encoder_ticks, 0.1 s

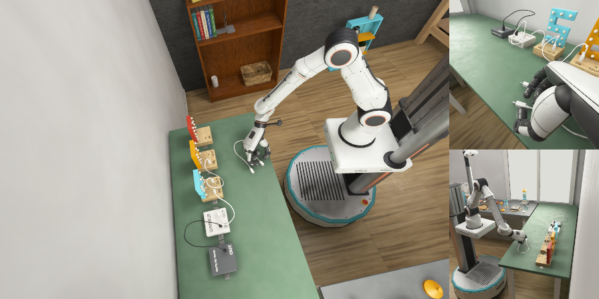R joints 13 32 117 -95 -58 101, 534 95 795, -30 40 -86, 81 59 -1, 12, tips 24 43 154, 25 91 156, 9 62 105, -14 57 94, -30 55 84. Torso joints 478. Base. Camera 600 609 1818, 12 -50 -86, -99 -2 -12
2192,2417,3380,964,1385,3196,12,24,43,154,25,91,156,9,62,105,-14,57,94,-30,55,84,478,0,0,2048

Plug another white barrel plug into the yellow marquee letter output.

2188,2419,3383,971,1395,3183,12,24,42,154,25,91,156,9,62,105,-15,57,93,-29,55,84,478,0,0,2048
